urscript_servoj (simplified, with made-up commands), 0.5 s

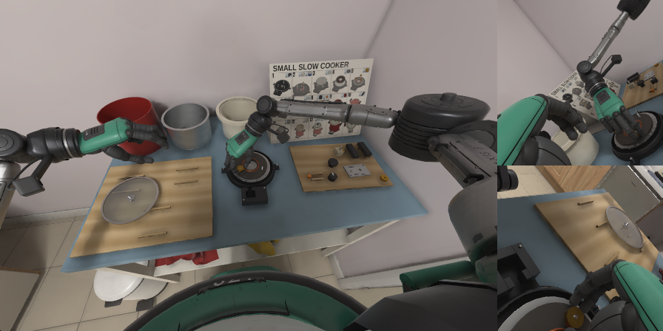R joints 82 34 -97 82 119 -61 -75, 457 -45 52, 0 0 -100, -35 94 0, 24, tips 15 27 125, 24 66 126, 6 66 126, -10 40 66, -21 39 59. L joints 8 42 5 115 104 -70 -54, 426 175 198, 20 -55 -81, -27 77 -58, 46, tips 15 -16 125, 24 -77 125, 6 -77 125, -10 -40 66, -21 -39 60. Torso joints 313. Base. Head -9 48. Camera 102 -12 512, 61 -10 -79, -16 -99 1
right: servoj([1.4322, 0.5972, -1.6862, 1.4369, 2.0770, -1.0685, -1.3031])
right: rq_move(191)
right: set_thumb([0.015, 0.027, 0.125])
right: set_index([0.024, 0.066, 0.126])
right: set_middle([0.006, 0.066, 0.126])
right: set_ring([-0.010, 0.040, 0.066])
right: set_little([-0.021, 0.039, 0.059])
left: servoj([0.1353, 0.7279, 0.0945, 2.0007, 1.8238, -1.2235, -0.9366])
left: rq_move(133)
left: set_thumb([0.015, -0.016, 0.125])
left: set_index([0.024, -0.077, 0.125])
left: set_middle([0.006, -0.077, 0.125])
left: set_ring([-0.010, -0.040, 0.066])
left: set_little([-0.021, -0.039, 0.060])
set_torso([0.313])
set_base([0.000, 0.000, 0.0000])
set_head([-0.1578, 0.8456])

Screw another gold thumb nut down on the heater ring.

right: servoj([1.4336, 0.6007, -1.6923, 1.4452, 2.0642, -1.0482, -1.2656])
right: rq_move(245)
right: set_thumb([0.016, 0.040, 0.122])
right: set_index([0.023, 0.058, 0.124])
right: set_middle([0.006, 0.058, 0.123])
right: set_ring([-0.010, 0.040, 0.064])
right: set_little([-0.021, 0.039, 0.057])
left: set_middle([0.006, -0.076, 0.125])
